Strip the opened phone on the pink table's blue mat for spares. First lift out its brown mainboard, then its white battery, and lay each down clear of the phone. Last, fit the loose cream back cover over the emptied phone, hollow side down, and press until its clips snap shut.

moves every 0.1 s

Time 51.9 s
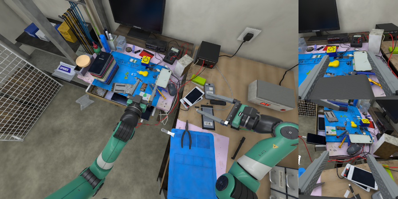C570 R561619291436551557557483580080e565607212 L499623317533524591594500466080e444629214

B499495442
B499496456
B499497472
B500499488
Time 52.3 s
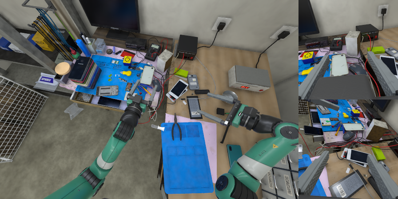C570 R561619291436551557557483580080e565607212 L499623317533524591594500466080e444629214

hold
hold
hold
hold
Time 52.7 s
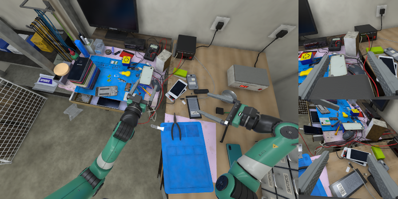C570 R560619291436551557557483580080e566607212 L499623317533524591594500466080e444629214

L497515512496497501500
L492530526491494503500
L489543536487492504500
L488546539486492504500
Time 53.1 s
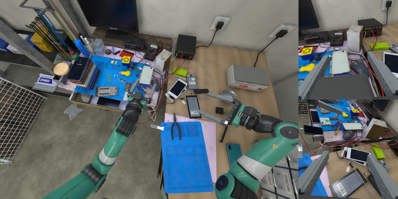C570 R560619291436552557557483580080e566607212 L497630323528531591596499470080e447628219

L488547539486491504500
L488545537487491504500
L491532527490493503500
hold
